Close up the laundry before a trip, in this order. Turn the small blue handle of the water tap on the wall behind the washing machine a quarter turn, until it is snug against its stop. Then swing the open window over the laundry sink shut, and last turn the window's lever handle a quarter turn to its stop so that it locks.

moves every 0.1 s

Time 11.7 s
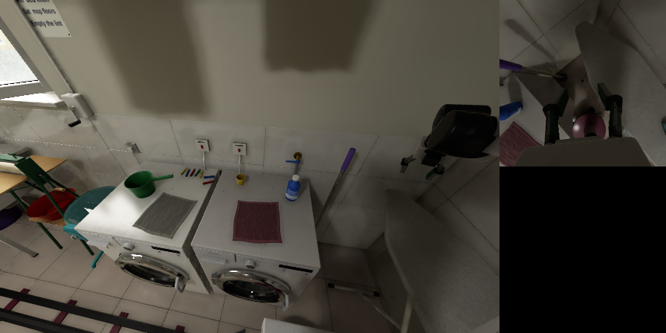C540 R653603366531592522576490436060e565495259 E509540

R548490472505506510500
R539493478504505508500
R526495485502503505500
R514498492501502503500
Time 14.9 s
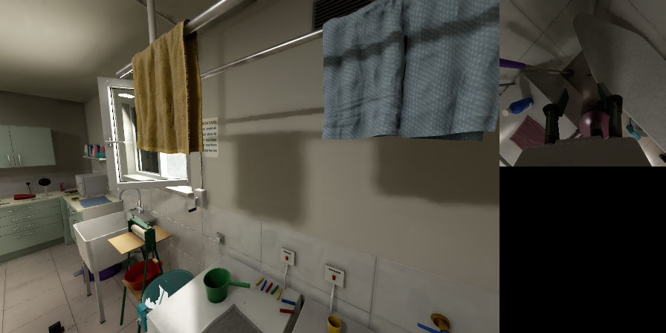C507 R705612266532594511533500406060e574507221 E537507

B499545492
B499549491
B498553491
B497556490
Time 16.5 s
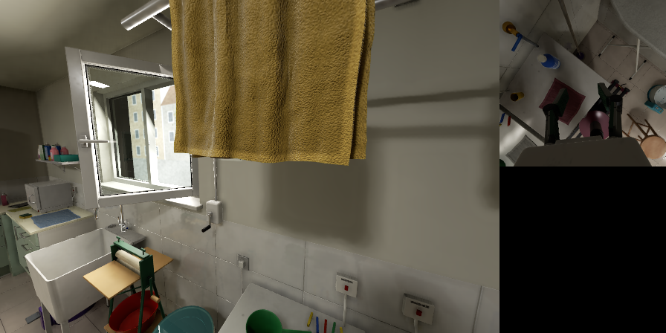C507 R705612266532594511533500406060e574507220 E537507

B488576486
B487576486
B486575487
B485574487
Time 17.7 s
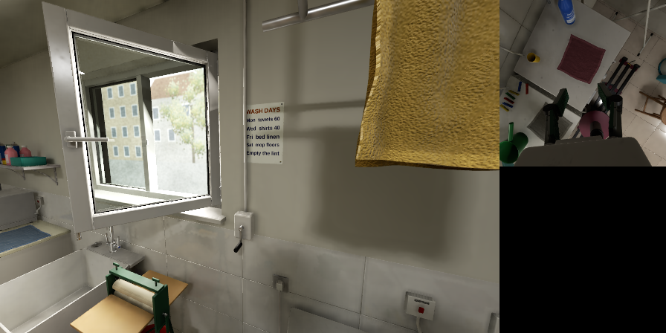C507 R705612266532594511533500406060e574507220 E537507

B485554490
B485551490
B485548491
B486545491
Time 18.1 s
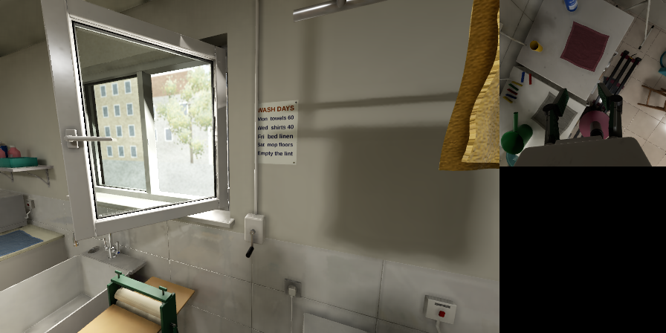C507 R705612266532594511533500406060e574507221 E537507

B487541492
B488537493
B489533494
B490529494
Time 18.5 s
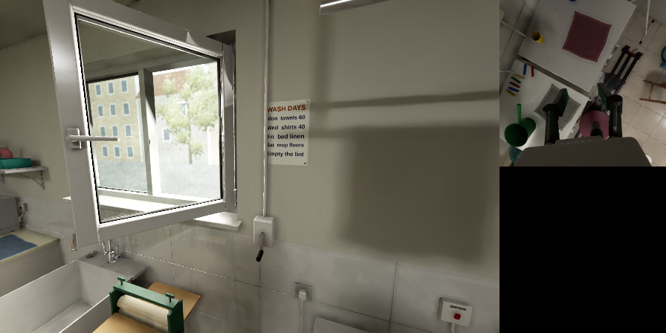C507 R705612266532594511533500406060e574507220 E537507

B491525495
B493521496
B494517497
B495513497
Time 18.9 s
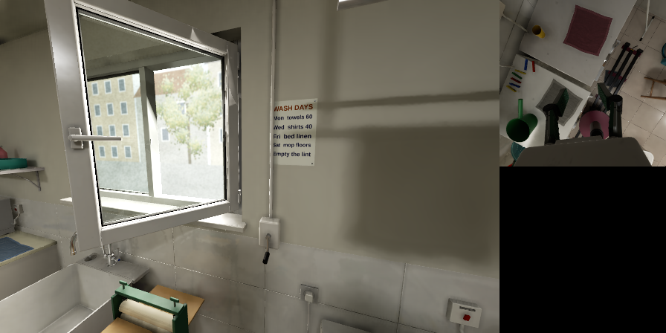C507 R705612266532594511533500406060e574507220 E537507

B497509498
B499505499
B499502500
B498504499
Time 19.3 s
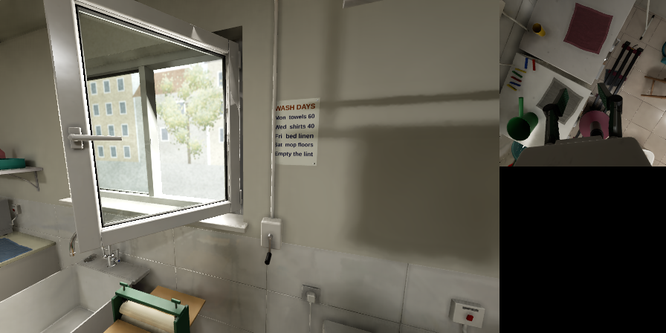C507 R705612266532594511533500406060e574507220 E537507

B497508499
B496513498
B494517497
B492521496
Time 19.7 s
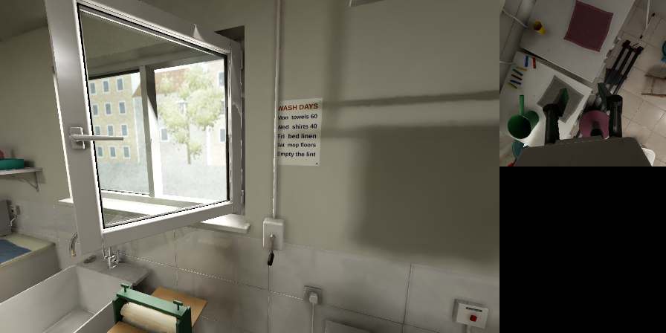C507 R705612266532594511533500406060e574507220 E537507

B490525496
B489530495
B488534494
B486537493
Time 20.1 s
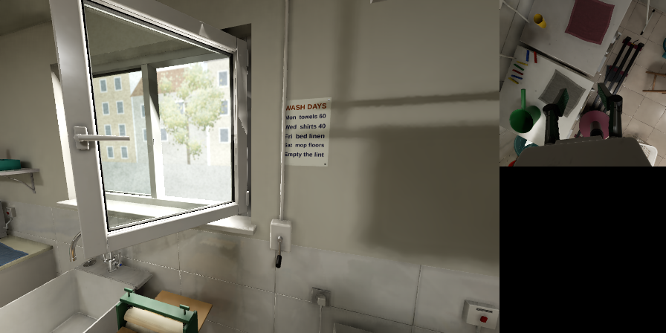C507 R705612266532594511533500406060e574507220 E537507

B484540493
B483544492
B482547492
B480550491
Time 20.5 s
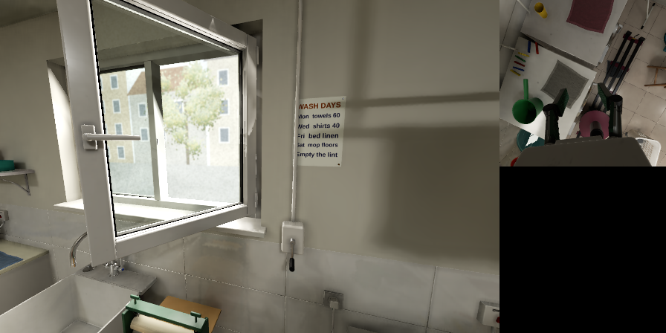C507 R705612266532594511533500406060e574507220 E537507

B478553491
B476556490
B475558490
B474560489
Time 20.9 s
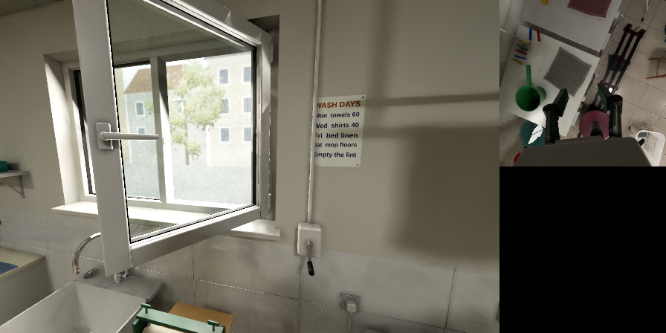C507 R705612266532594511533500406060e574507220 E537507

B472562489
B471564488
B470565488
B468566488
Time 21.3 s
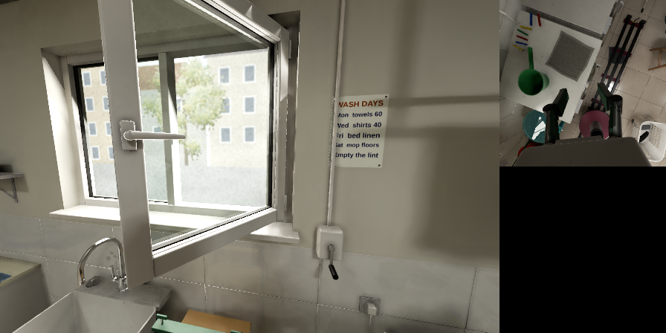C507 R705612266532594511533500406060e574507220 E537507

B467567488
B466568487
B465568487
B465568487
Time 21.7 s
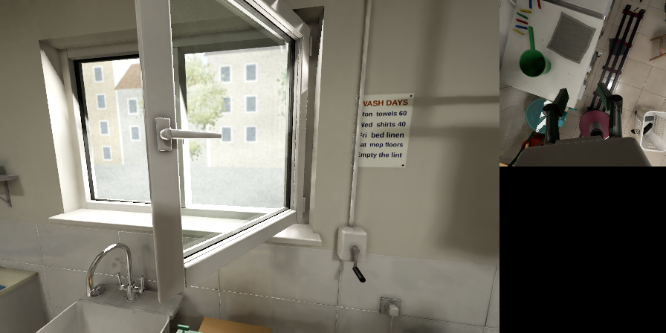C507 R705612266532594511533500406060e574507220 E537507

B464568488
B463567488
B463567487
B462566487
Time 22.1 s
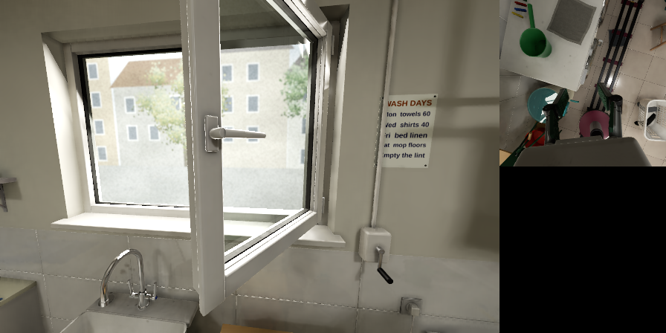C507 R705612266532594511533500406060e574507221 E537507

B462564488
B463563488
B463561488
B463560488
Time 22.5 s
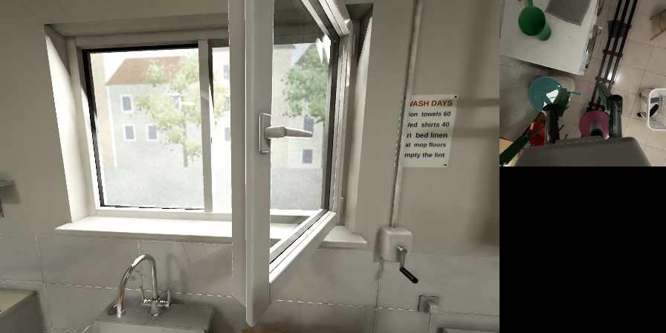C507 R705612266532594511533500406060e574507220 E537507

B464558489
B464555489
B465552489
B466550490
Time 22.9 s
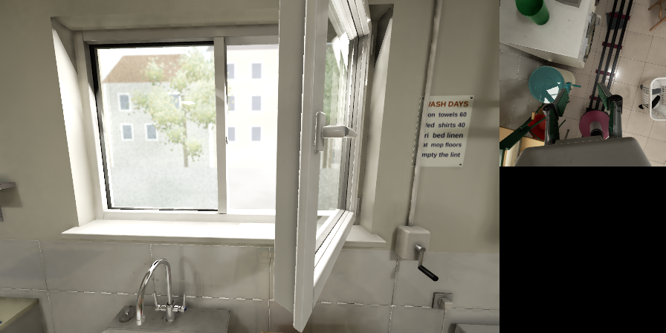C507 R705612266532594511533500406060e574507221 E537507

B468547491
B469545491
B471542491
B473539492
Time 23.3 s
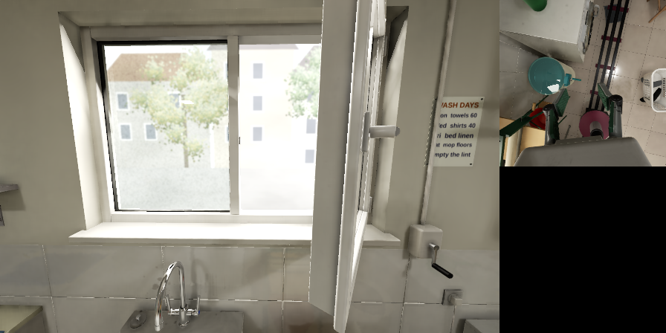C507 R705612266532594511533500406060e574507221 E537507

B474535493
B476532493
B479529494
B481525495
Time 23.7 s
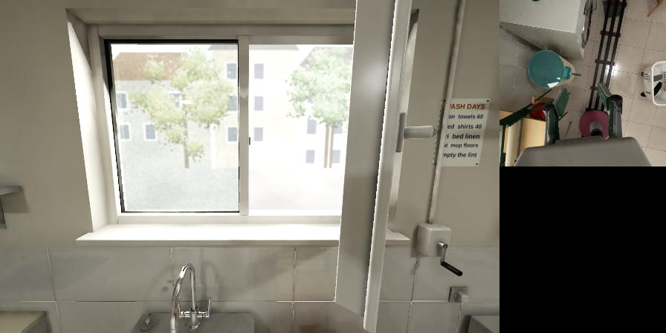C507 R705612266532594511533500406060e574507220 E537507

B484522495
B486519496
B488515497
B491511498
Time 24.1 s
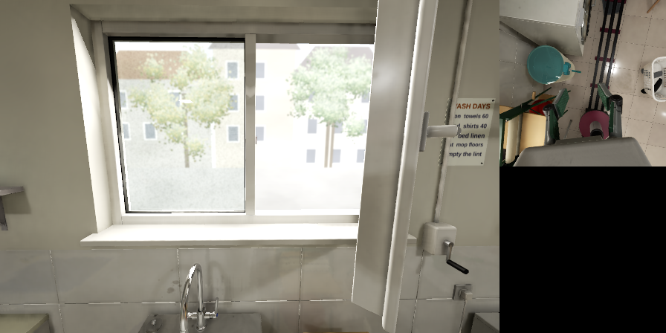C507 R705612266532594511533500406060e574507220 E537507

B494508498
hold
hold
hold
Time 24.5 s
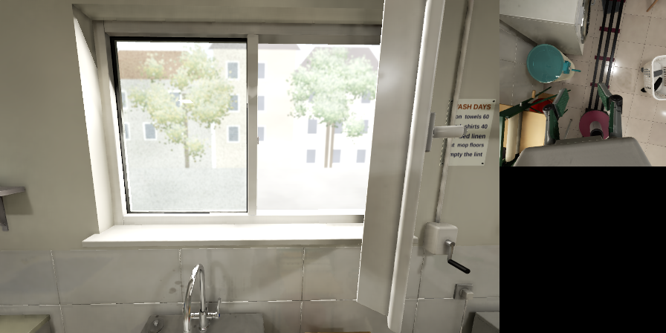C507 R705612266532594511533500406060e574507220 E537507

hold
hold
hold
hold
hold
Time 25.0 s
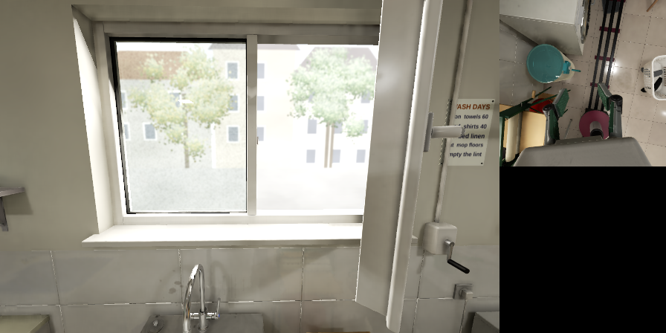C507 R705612266532594511533500406060e574507220 E537507

E498500
E483498
E456494
E428490
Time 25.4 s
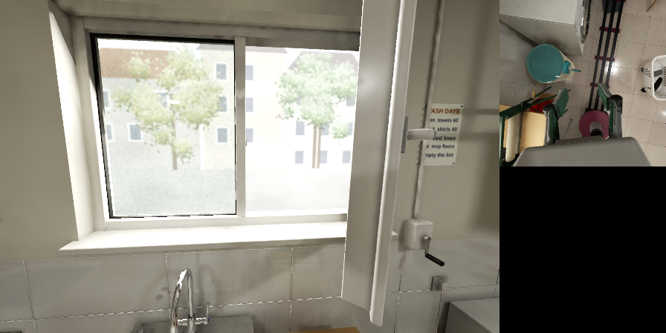C506 R700612286531594514542500409060e575507228 E531507

E413488
E421489
E448493
hold
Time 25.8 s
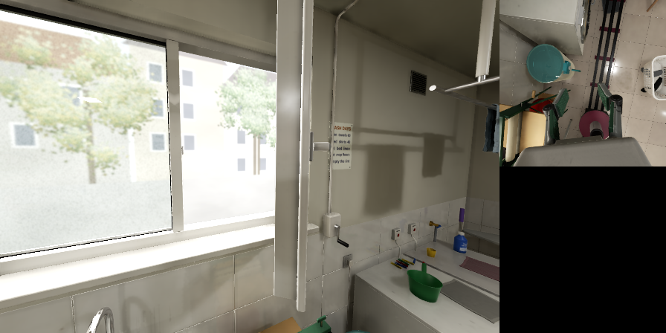C504 R674613344525594523567500426060e572508251 E514504

hold
hold
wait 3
R500499500
R500495500e500495500
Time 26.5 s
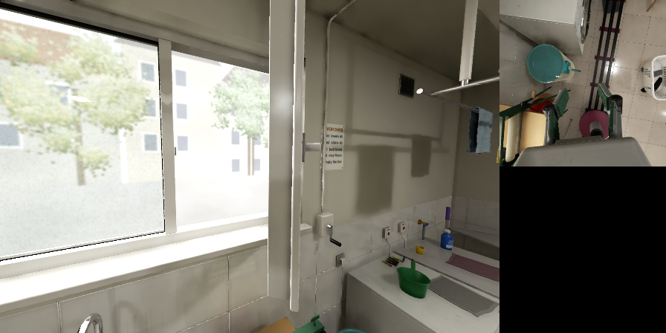C504 R672613348525594523569500427060e571508252 E513504

R500488500e500488500
R500484500e500483500
R500486500e500485500
R500492500
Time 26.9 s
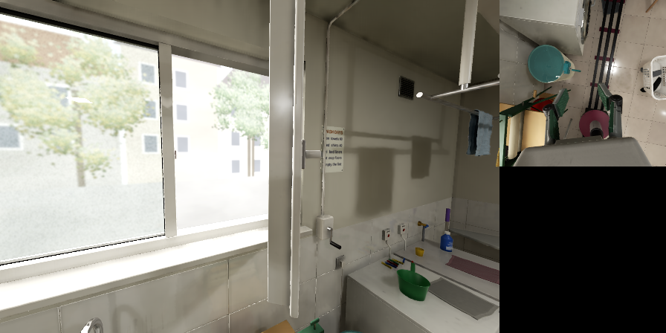C504 R672613348525594523569500427060e571509252 E513504

hold
hold
hold
R491490501502499503495
R481479502505498507500
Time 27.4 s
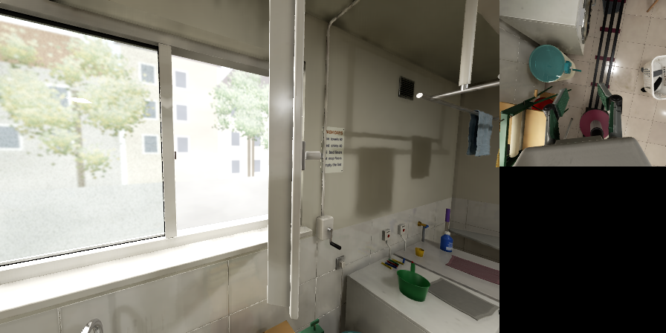C504 R671612348523594524569502428056e571508252 E513504

R468466503508497511500
R459457503510496514500
R454450505511496517500
R450447505512495518500
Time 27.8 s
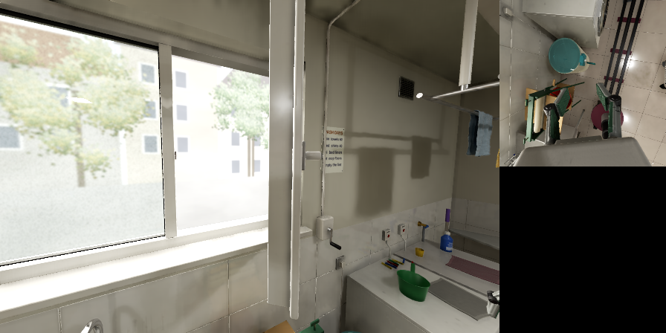C504 R658598349508594534570519431055e565506245 E513504

R449445505513495519500
R448445505513495519500
R449445505513495519500
R449445506513495519500
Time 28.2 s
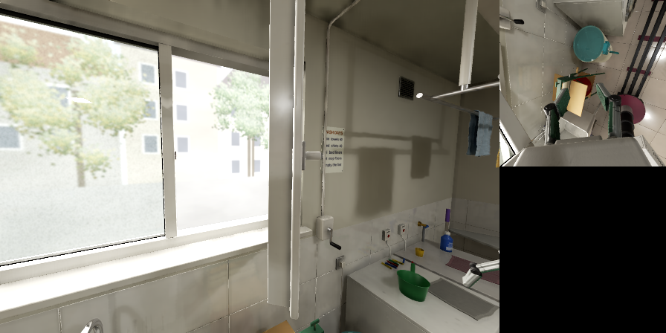C504 R642581351488588547567542439055e557505238 E513504

R448445506513495519500
R448444506513495519500
R447444506513495519500
R448444506513495519500
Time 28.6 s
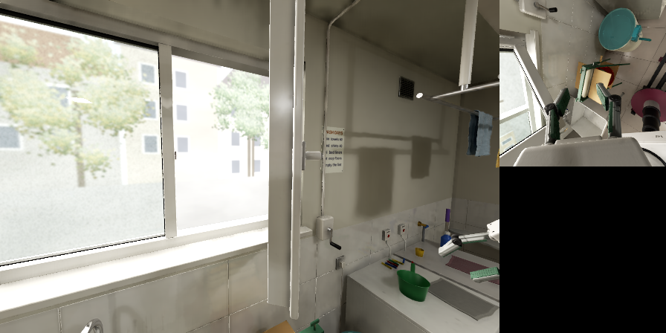C504 R625563352468576556560562449055e551504233 E513504

R448445506513495519500
R448445507513495519500
R448445507513495519500
R447445507513495519500
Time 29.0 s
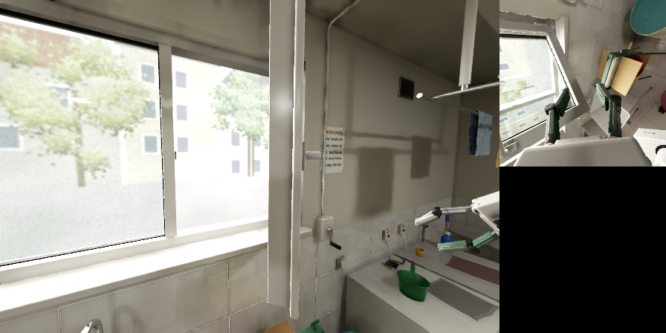C504 R609546354452560564548579462055e546504228 E513504

R447445507513495519500
R447446508513495519500
R447446508513495518500
R447447509513495518500
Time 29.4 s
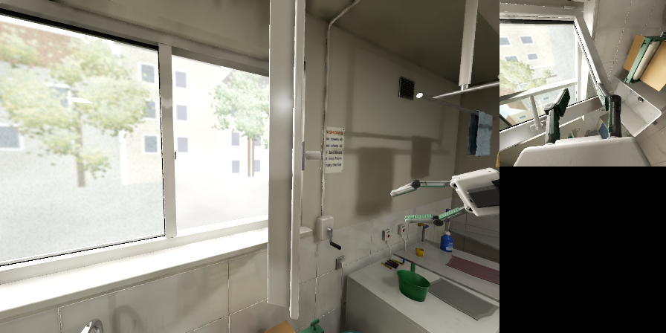C504 R592529357439541568533591475055e541505223 E513504

R446447510513495518500
R446447511512495518500
R446449512512495518500
R446450513512496517500
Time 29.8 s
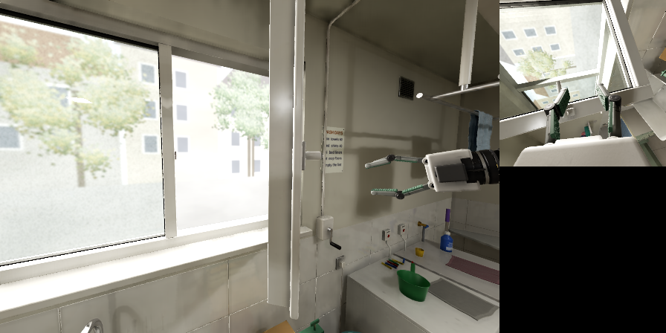C504 R575512360429520568516598489055e539506218 E513504

R448455514511496516500
R451461515509497514500
R458471517507498510500
R466481516505498507500
